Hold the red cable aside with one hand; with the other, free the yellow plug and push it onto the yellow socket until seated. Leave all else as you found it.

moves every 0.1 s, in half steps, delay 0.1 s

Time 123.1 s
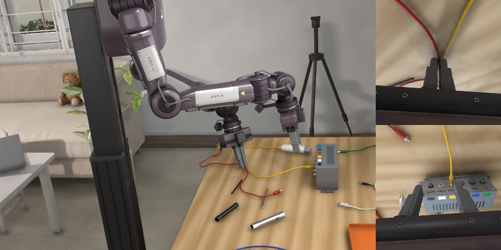C521 R568671613518598496523500597050e469615597 L526700646517594470588500548003e444615706

hold
hold
L498496499
L498486499
L497472503500500500531
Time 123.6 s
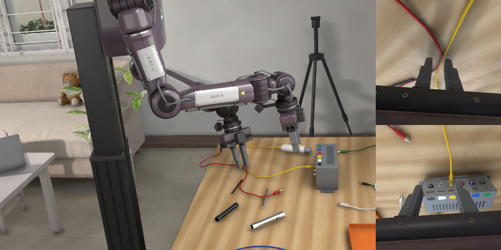C521 R568671613518598496523500597050e469615597 L526700646517594470588500548019e444615706

L494454513
L490442522
L489438532
L487444540
L489458534
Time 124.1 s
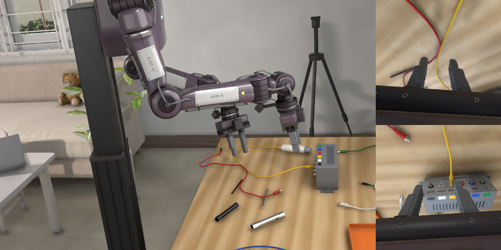C521 R568671613518598496523500597050e469615597 L524686652517594470587500548048e436614710

L492472523
L495486511
hold
hold
hold
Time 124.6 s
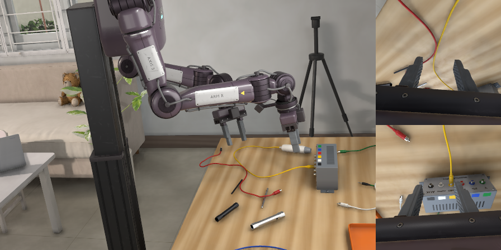C521 R568671613518598496523500597050e469615597 L523681656516594470588500548050e433613710

hold
R498498501
L496498501
R498498501
hold
R498498501
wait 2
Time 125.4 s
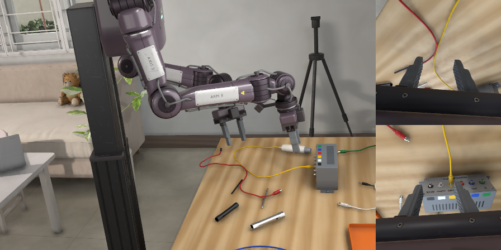C521 R568671613518598496523500597050e469615597 L523681656516594470588500548050e433613710

hold
hold
hold
hold
hold
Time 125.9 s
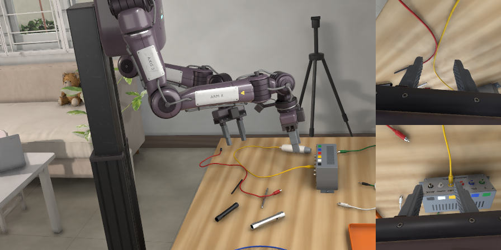C521 R568671613518598496523500597050e469615597 L523681656516594470588500548050e433613710

done
